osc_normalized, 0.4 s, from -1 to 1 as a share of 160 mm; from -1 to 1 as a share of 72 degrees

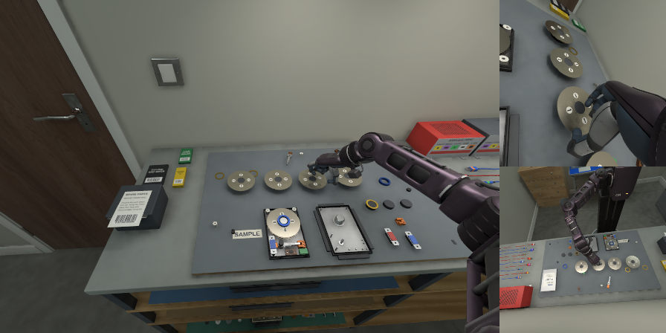R 583 -260 885, 0 0 -100, 70 71 0, 26, tips 13 12 91, 13 66 91, 5 37 62, -8 33 55, -18 33 50. Base. Camera 134 -7 1368, 73 -3 -68, -5 -100 0

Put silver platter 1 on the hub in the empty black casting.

[0.000, 0.001, -0.094, 0.000, 0.000, 0.000, 0.34, 0.000, 0.000, 0.000, 0.000, 0.000, 0.000, 0.000, 0.000, 0.000, 0.000, 0.000, 0.000, 0.000, 0.000, 0.000, 0.000, 0.000, 0.000]
